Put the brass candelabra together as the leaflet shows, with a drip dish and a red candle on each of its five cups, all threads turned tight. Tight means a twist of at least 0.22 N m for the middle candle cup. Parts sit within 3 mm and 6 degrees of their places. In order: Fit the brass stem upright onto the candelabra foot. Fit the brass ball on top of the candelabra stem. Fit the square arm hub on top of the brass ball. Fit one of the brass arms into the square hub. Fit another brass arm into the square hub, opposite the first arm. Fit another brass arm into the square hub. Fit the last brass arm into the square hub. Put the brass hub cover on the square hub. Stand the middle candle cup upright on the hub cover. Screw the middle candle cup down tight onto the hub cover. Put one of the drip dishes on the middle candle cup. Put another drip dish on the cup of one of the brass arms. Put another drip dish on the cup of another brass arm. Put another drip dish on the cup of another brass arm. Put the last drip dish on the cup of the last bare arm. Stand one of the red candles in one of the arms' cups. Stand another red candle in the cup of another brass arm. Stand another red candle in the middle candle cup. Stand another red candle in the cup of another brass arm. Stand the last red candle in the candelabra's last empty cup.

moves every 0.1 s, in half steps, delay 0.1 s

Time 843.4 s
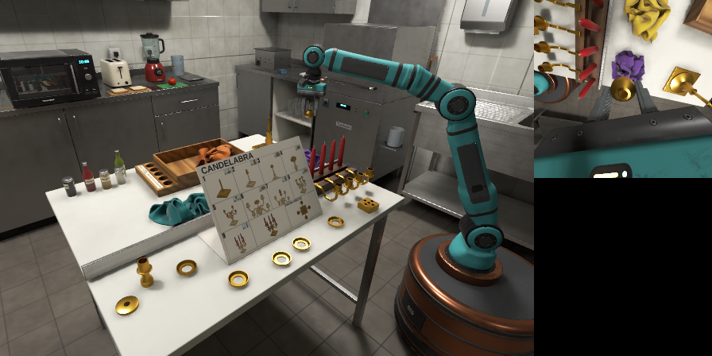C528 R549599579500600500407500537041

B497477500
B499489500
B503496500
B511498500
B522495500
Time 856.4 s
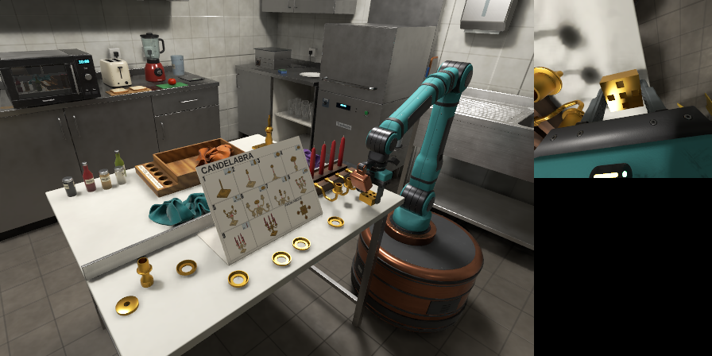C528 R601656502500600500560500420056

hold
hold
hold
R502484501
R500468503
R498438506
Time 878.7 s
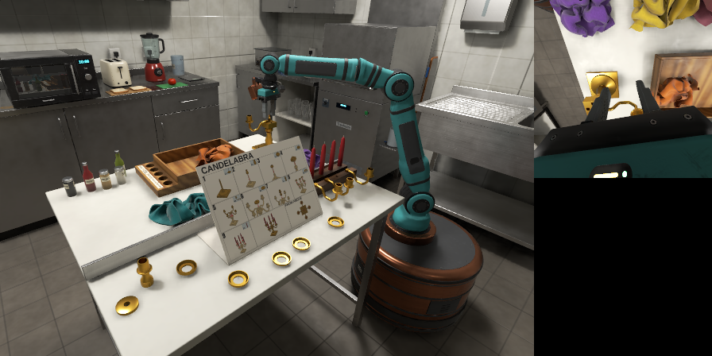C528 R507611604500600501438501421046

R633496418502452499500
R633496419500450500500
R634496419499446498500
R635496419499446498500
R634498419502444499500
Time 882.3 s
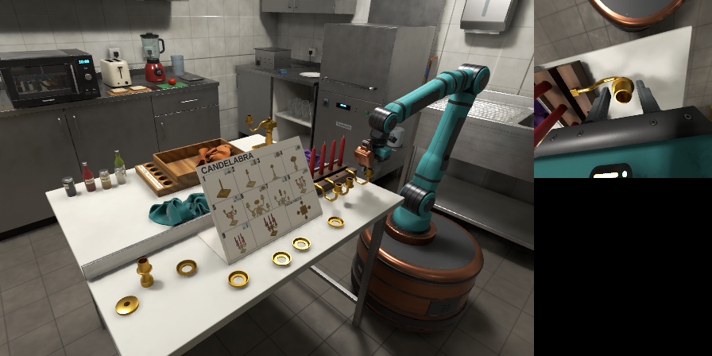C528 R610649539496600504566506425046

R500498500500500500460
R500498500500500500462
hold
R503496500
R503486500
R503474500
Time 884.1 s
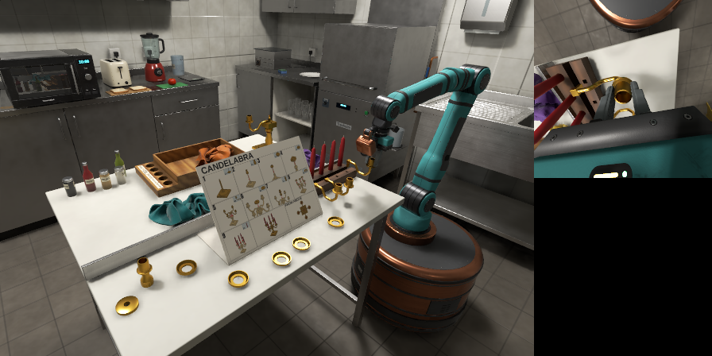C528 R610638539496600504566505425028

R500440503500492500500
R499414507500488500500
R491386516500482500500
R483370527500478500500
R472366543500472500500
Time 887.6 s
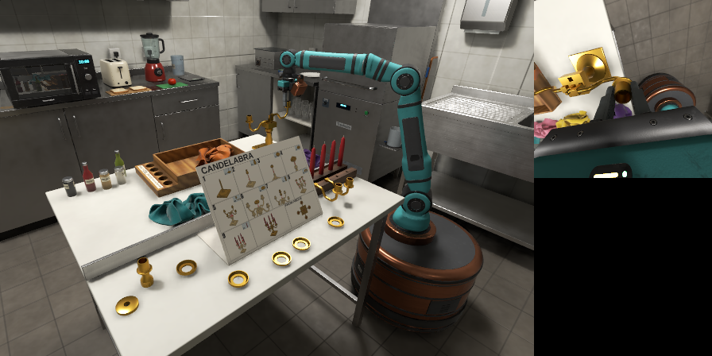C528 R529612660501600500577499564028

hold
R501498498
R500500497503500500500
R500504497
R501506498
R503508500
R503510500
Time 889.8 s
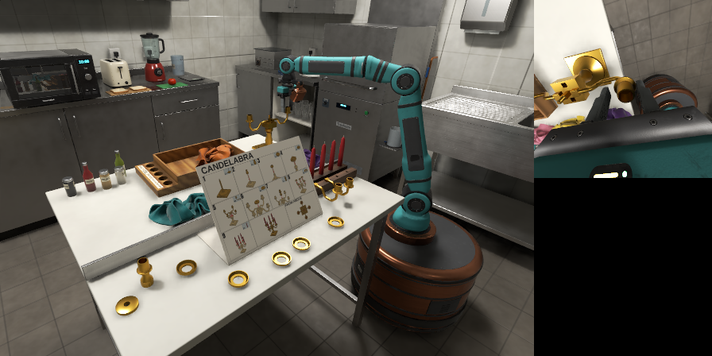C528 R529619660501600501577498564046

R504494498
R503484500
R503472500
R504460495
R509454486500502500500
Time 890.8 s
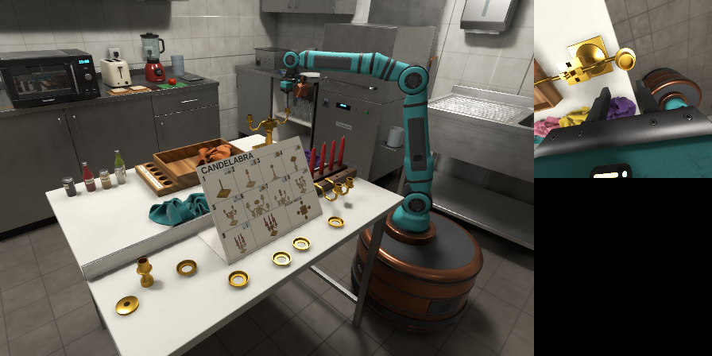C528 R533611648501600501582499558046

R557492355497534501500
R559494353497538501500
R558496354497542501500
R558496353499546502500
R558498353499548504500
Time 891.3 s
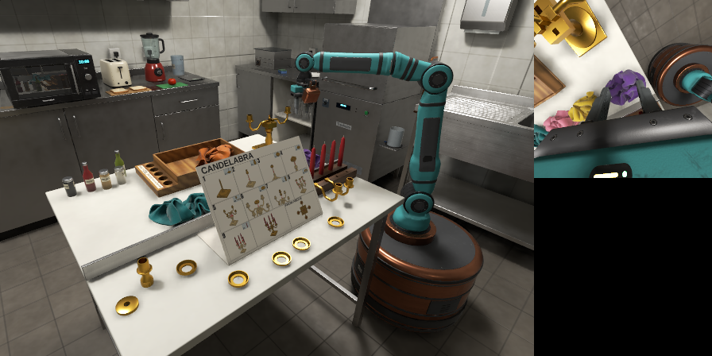C528 R545610617501600501594499534046

R560498353497550503500
R560498354497552503500
R559498354498552502500
R559500353498554502500
R557502353498554502500
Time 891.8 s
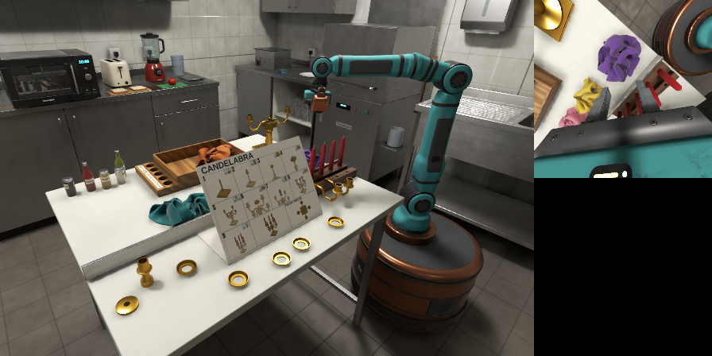C528 R557610586499600501600501497046

R558504354498554502500
R559510354498552502500
R559514355499550502500
R559520356499548503500
R557524357499548503500
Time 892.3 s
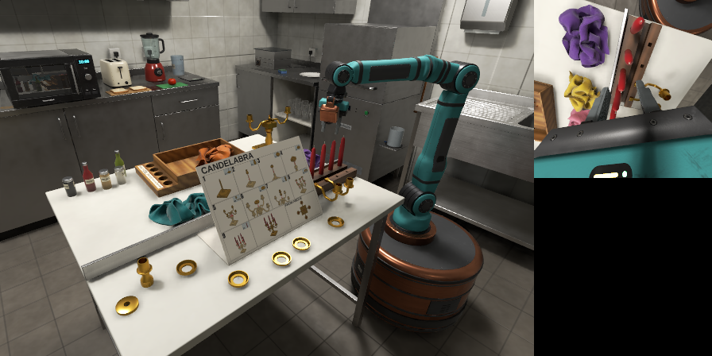C528 R569612556497600502592503460046

R558534357499544503500
R556546360498542501500
R553562369498536501500
R547580382498534501500
R536590410498526501500
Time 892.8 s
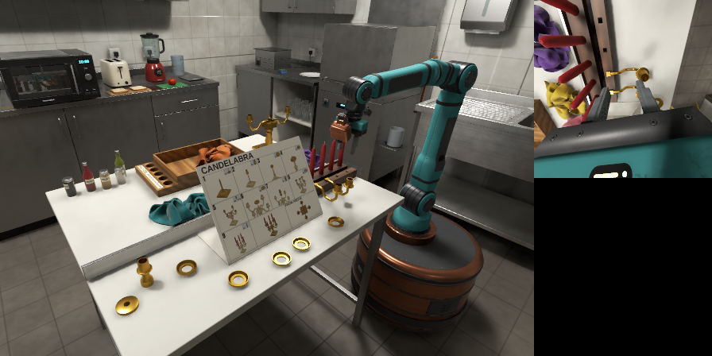C528 R580622527497600504575505434046

R527592437499520501500
R516576465497514500500
R508556483
R505532494
hold
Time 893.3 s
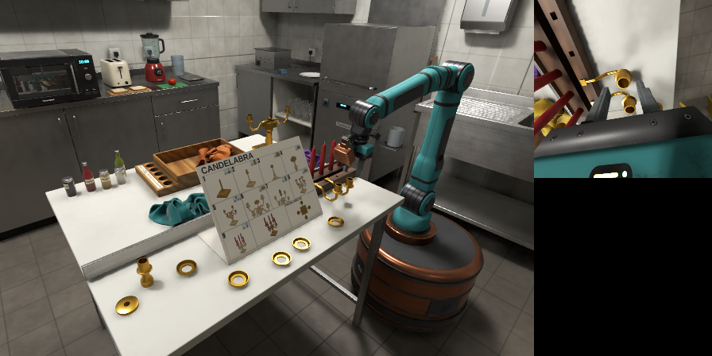C528 R584638516497600504566505425046

R503502500500500500500
hold
hold
hold
R501510501
R499522501
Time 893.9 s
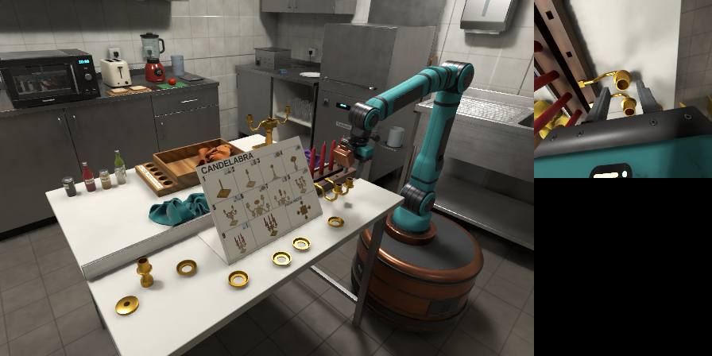C528 R584639516497600504566505425046

R499534501500502500500
R499540501
R502540501
R503534503
R502520501
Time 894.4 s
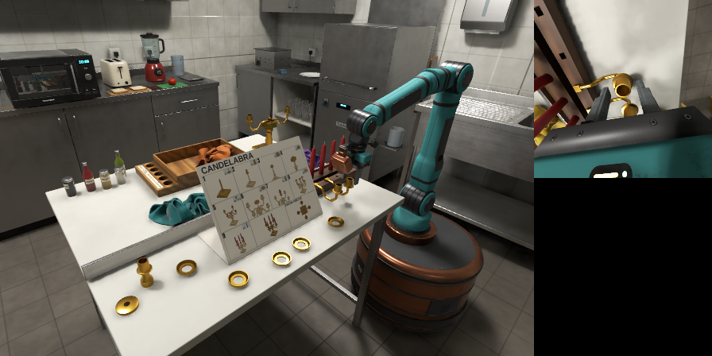C528 R583646516497600504566505425046

hold
hold
hold
R504498501502500501460
R503498500502500501460
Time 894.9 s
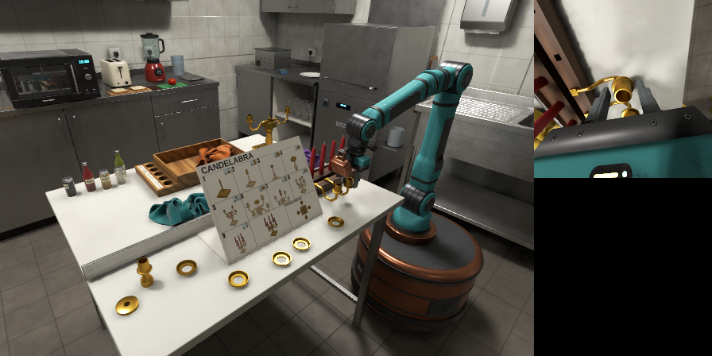C528 R583649516497600504566505425046

R503498500500500500460
R503498500500500500490
R503490500500500500490
R503480500500500500490
R503464500
R503448500
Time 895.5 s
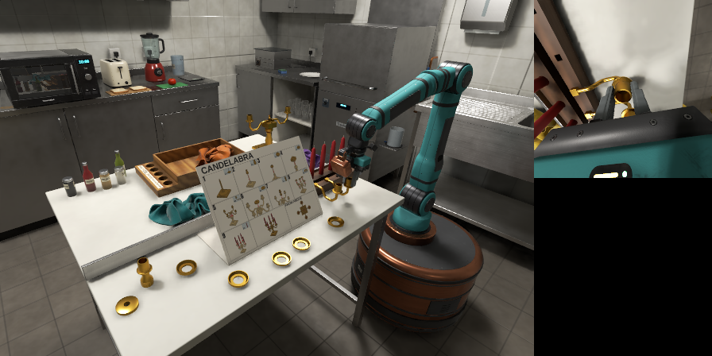C528 R583649516497600504565505425028

R502444501
R502448501
R502462501
hold
R503490500
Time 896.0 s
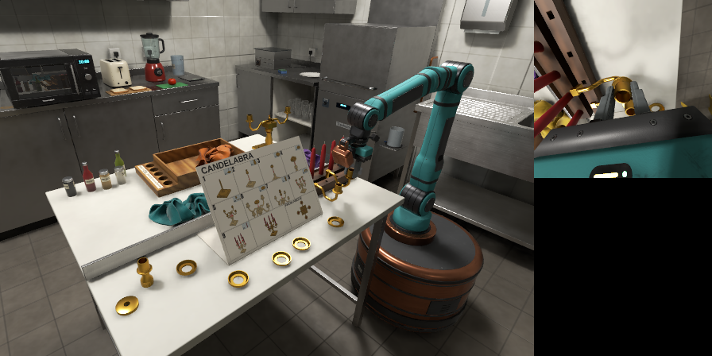C528 R583639516497600504565505425028

hold
hold
R502486501
R502470501
R500440506
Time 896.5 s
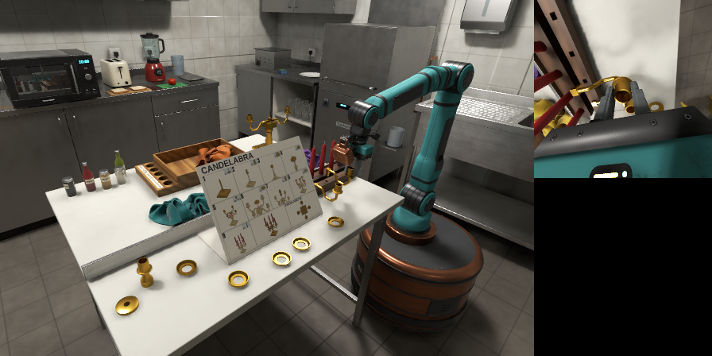C528 R583637516497600504565505425028

R496414510
R489388522
R481372537500500500500
R471370555
R463376571
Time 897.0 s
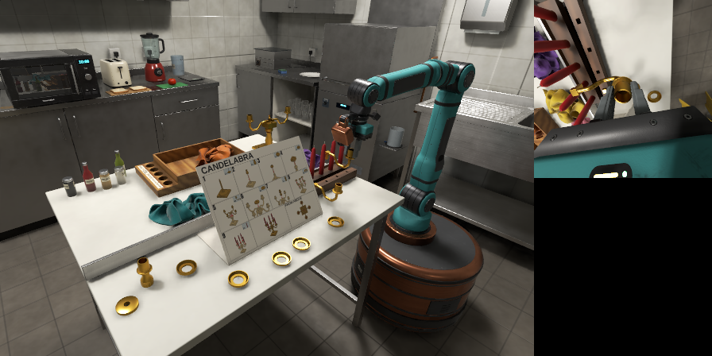C528 R581617520497600504565505425028

R451392590500502497500
R442408603
R436428614
R431442620
R429456626500500500500
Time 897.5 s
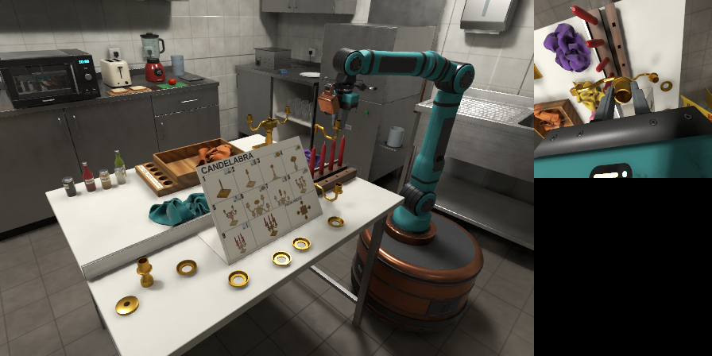C528 R569597540499600503565503424028

R427468632
R426480634501502498500
R426488634501502498500
R424494633
R424500634
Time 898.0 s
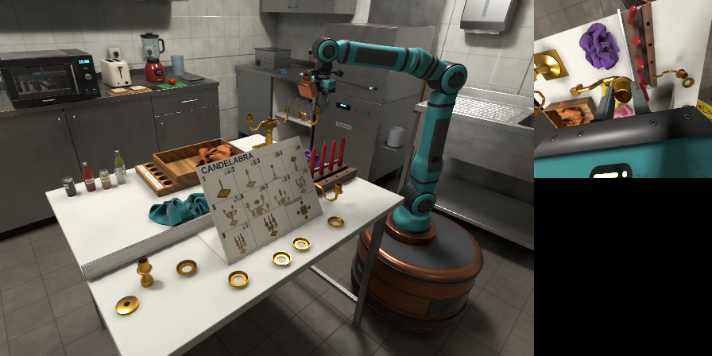C528 R553591568500600502564501423028

R424504635500500500500
R424510635
R425518633501502498500
R425528630
R429544623
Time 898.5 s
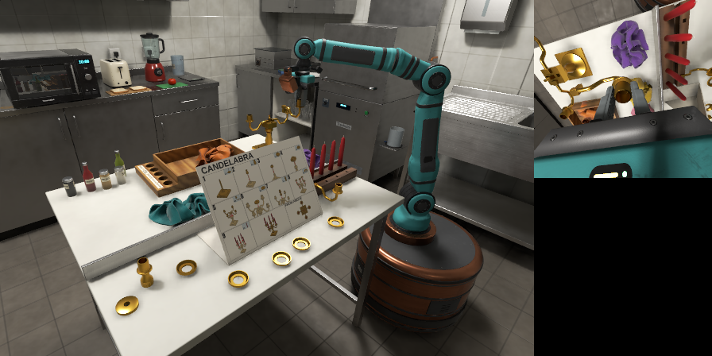C528 R537593595501600501564500423028

R436558613500500500500
R452572590
R468578561
R485568534
R493550515
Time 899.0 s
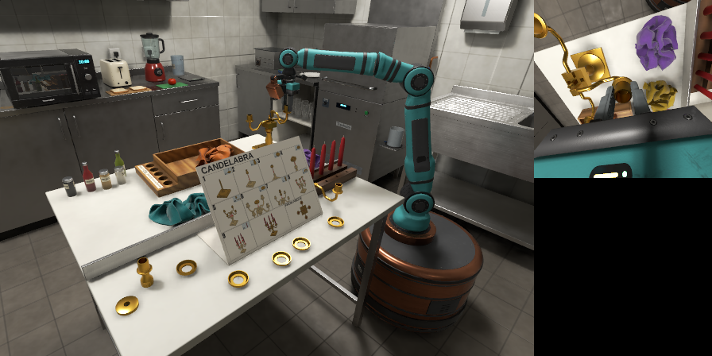C528 R525607615502600501564500423028

R501526506
hold
hold
R503498500
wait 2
R503498503
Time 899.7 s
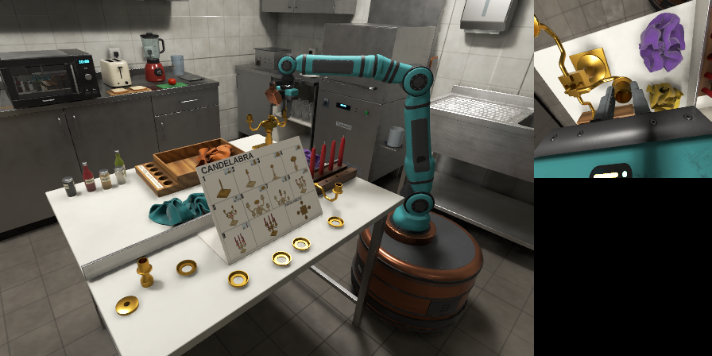C528 R524612616501600501564500423028

R505500504499500502500
R505504504
R503506503
R503508500
R503508500
R503510500497500500500
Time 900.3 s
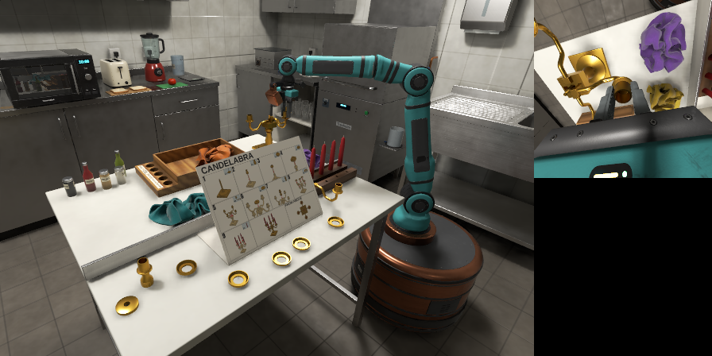C528 R525614617501600501564500423028

R502512501497500500500
R502512501
R503508500
R503508500
R503508500
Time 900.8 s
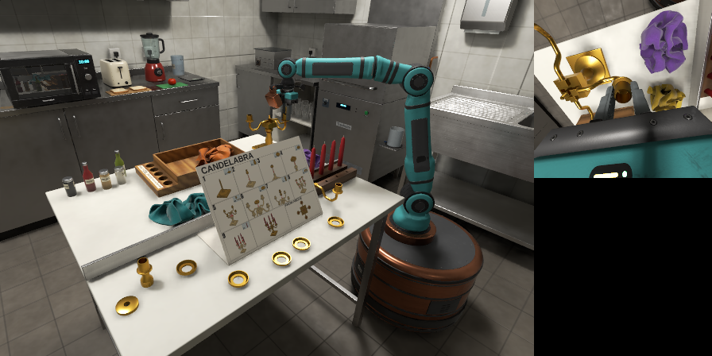C528 R525617617501600500563499422028

R503510500
R503510500
hold
R503502500
hold
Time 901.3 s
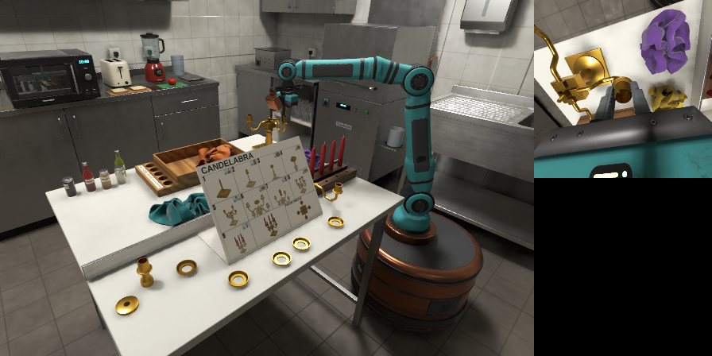C528 R525619616500600500563500422028

hold
R503500500498500499518
hold
hold
R503498503
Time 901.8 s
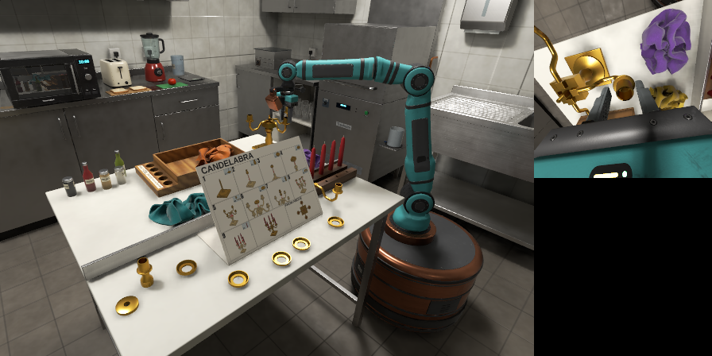C528 R525619616500600500563500422046

R504490501
R504478501
R504462498
R505446494
R511440473
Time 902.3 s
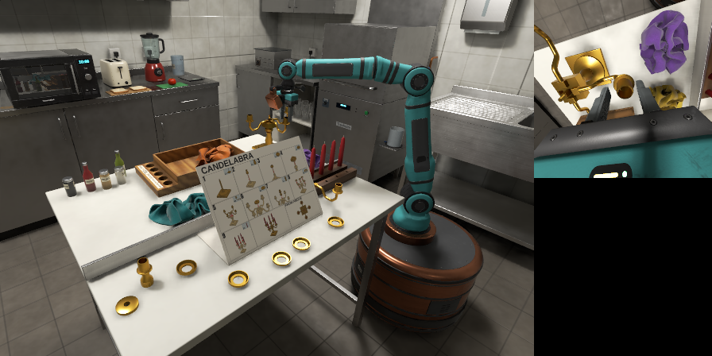C528 R525617616501600500563499422046

R527444442
R540454409500498500500
R552462382
R557470366502498501500
R562478359
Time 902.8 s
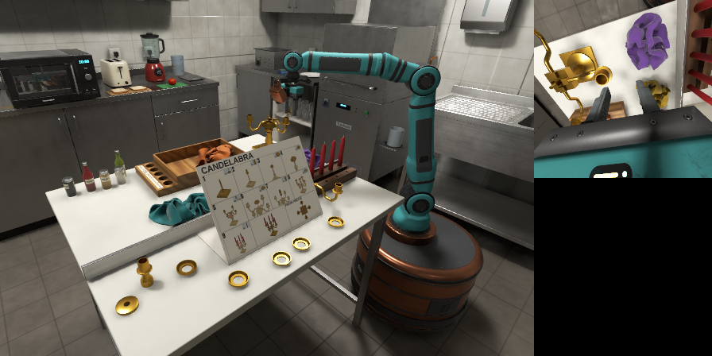C528 R530607603501600500564500423046

R562482356
R562486356499498502500
R562488356500498503500
R563490355
R564492355
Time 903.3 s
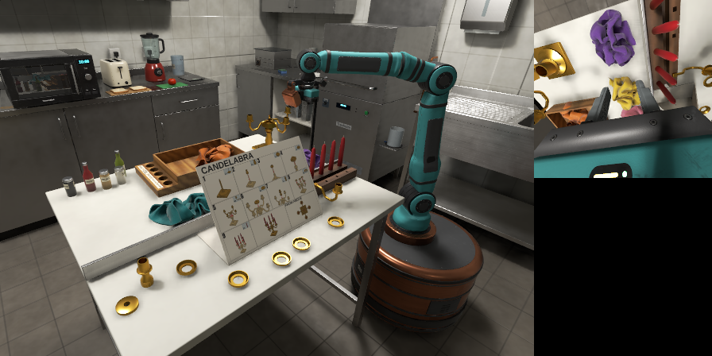C528 R542603573500600502564501424046

R562496356500498500500
R562502356
R562510356500498503500
R563520356
R562532358
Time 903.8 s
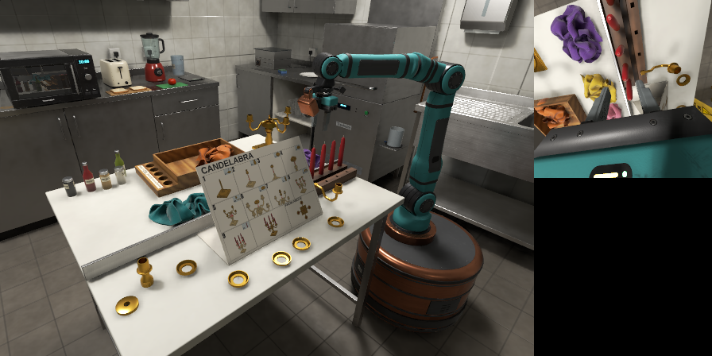C528 R555603543498600503565503424046

R558548365
R555564373500498500500
R549584389
R542604406
R532616430499500502500
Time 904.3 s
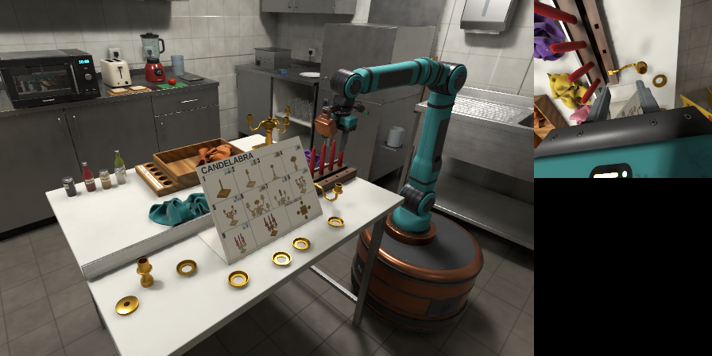C528 R567614515497600504566505425046

R521618452
R512600474
R506574490
R504544498
R503520500
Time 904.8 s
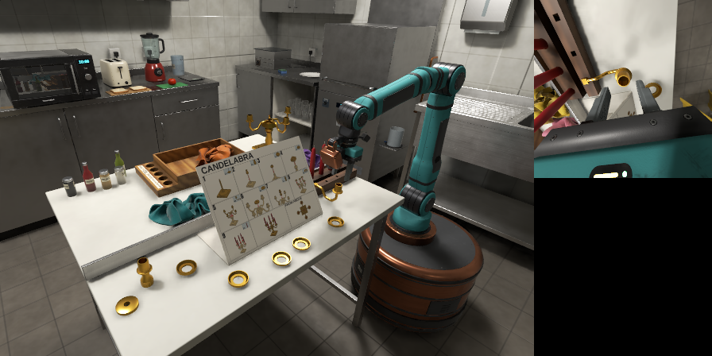C528 R571637504497600504566505425046

hold
hold
hold
R502508501
R500522500
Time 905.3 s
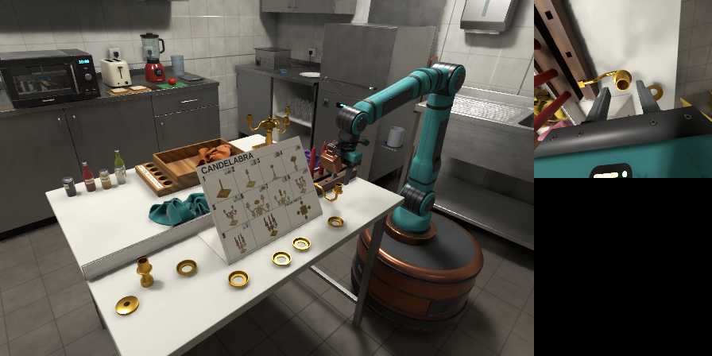C528 R571639504497600503566505425046

R499534502503500500500
R499540502
R500540503
R503534503
R503520503
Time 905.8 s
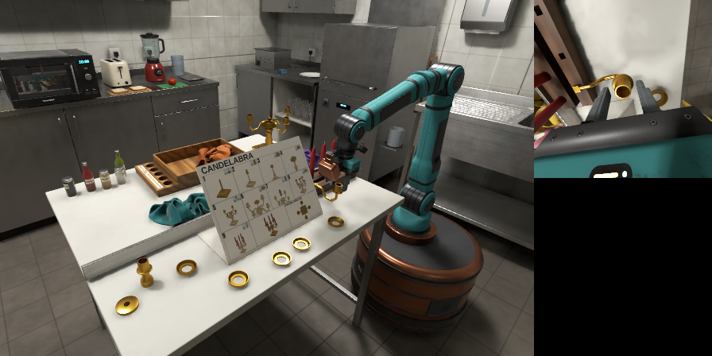C528 R570647505497600505566505425046

hold
R503502500
hold
R503498500500500500460
R503498500500500500460
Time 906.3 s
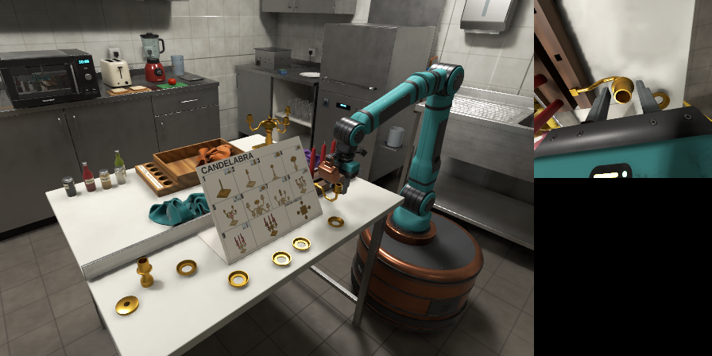C528 R570649505497600505566506425042

R502496501499500502469
hold
R503490500
R503480500500500500500
R503464500
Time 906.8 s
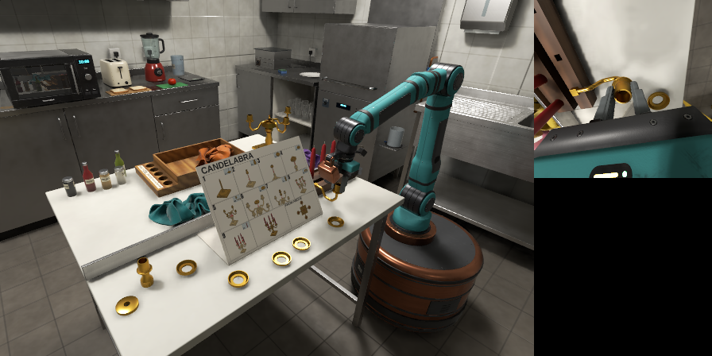C528 R570649505497600504566505425028

R503450500
R503444500
R502448501
R502462501
hold
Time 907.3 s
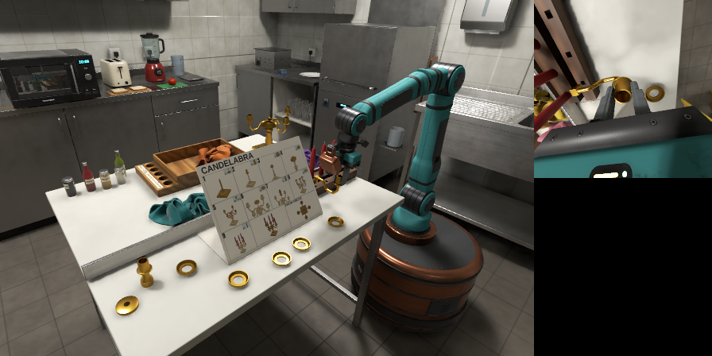C528 R570640505497600504566505425028

R503488500
hold
R503496500
hold
R502496501
R502484501500502500500
R502468501500506500500
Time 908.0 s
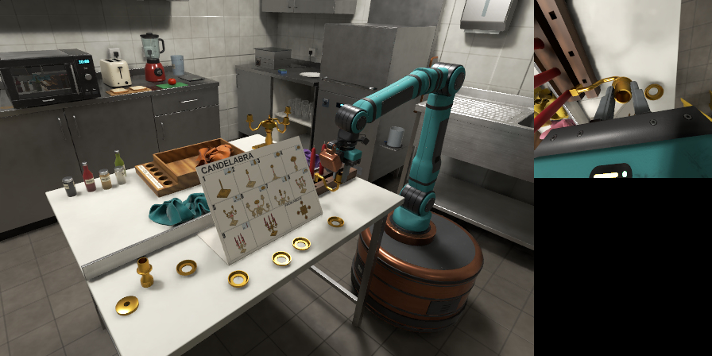C528 R570638505497600504566505425028

R500436503500512500500
R498406509500520500500
R489378520500528500500
R478362531500536500500
R464360548500544500500
